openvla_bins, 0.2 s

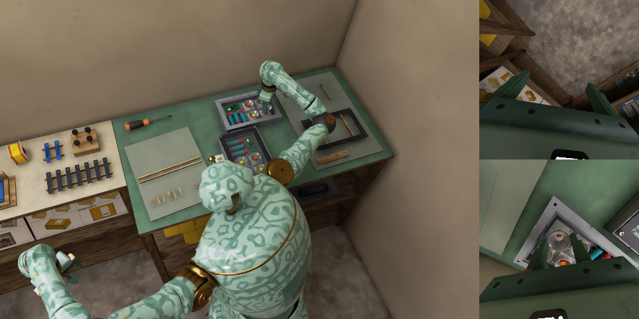R 118 -232 1663, -3 54 84, -36 78 -51, 43. L -556 385 1214, -4 53 85, -56 69 -46, 110. Base. Camera 2138, 5 -53 -85

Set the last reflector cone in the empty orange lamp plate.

128 130 132 128 128 128 86 128 128 128 128 128 128 255 128 128 128
